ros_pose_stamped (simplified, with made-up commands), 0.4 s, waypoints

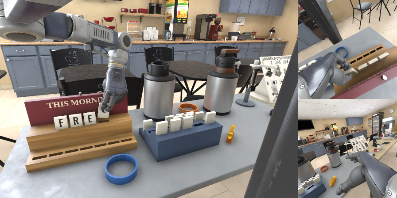R 298 -304 1049, 52 62 -58, 85 -45 28, 96, tips 15 -12 123, 21 106 124, 4 106 125, -13 107 122, -28 104 102. L 394 347 905, 7 36 -93, 86 45 24, 8, tips 15 -33 124, 23 -55 126, 6 -57 125, -10 -43 55, -22 -42 51. Base. Camera -141 107 1173, 91 14 -39, 16 -99 2
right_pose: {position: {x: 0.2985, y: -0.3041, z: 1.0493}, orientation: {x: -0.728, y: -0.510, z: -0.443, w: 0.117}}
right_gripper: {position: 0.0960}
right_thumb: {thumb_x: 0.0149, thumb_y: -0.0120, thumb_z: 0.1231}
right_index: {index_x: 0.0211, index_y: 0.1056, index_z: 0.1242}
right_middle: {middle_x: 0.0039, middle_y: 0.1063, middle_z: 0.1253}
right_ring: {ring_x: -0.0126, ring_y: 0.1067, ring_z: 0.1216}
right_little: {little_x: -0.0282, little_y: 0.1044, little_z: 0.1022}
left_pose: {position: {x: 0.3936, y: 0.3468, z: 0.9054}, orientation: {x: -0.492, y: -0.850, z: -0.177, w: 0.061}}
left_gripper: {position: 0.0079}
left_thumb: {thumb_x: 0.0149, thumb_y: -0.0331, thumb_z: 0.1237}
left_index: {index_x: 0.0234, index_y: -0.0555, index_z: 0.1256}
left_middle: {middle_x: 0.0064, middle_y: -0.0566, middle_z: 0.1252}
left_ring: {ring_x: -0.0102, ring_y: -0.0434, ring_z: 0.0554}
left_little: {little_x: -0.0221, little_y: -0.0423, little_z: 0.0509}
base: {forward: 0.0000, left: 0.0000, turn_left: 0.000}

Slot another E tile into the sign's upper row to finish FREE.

right_pose: {position: {x: 0.2984, y: -0.3046, z: 1.0492}, orientation: {x: -0.728, y: -0.510, z: -0.443, w: 0.117}}
left_pose: {position: {x: 0.3919, y: 0.3445, z: 0.9034}, orientation: {x: -0.477, y: -0.863, z: -0.147, w: 0.076}}
left_gripper: {position: 0.0000}
left_thumb: {thumb_x: 0.0161, thumb_y: -0.0432, thumb_z: 0.1213}
left_index: {index_x: 0.0228, index_y: -0.0497, index_z: 0.1233}
left_middle: {middle_x: 0.0060, middle_y: -0.0516, middle_z: 0.1230}
left_ring: {ring_x: -0.0105, ring_y: -0.0428, ring_z: 0.0555}
left_little: {little_x: -0.0216, little_y: -0.0418, little_z: 0.0514}
base: {forward: 0.0003, left: -0.0003, turn_left: 0.000}
